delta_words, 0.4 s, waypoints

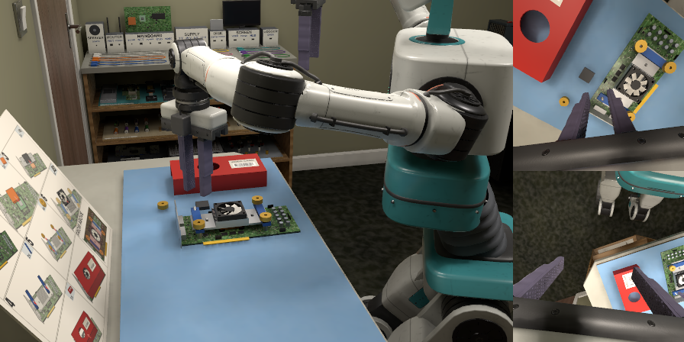R 124 267 1227, 0 100 0, -26 0 -97, 128. L -117 459 937, 1 100 0, 81 0 -59, 32. Base. Camera 1393, 0 41 91, 100 0 0

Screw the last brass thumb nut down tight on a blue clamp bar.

R right 0 L left 52 down 1 away 23 ccw 47 B500500500
